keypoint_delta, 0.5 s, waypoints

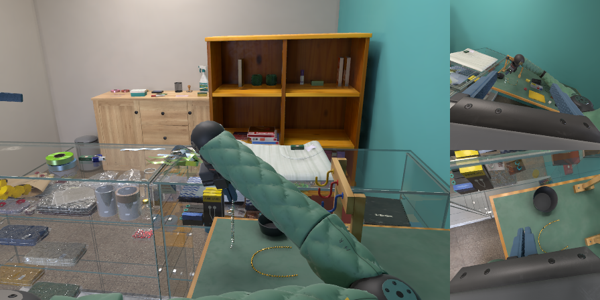R 8 436 866, 26 91 33, 96 -21 -18, 2. L -529 137 803, 100 7 -6, -5 -13 -99, 110. Camera 591, -1 33 95, 100 3 0

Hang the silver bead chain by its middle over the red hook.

R540437512532502460521500461 L500500500500500500500500500
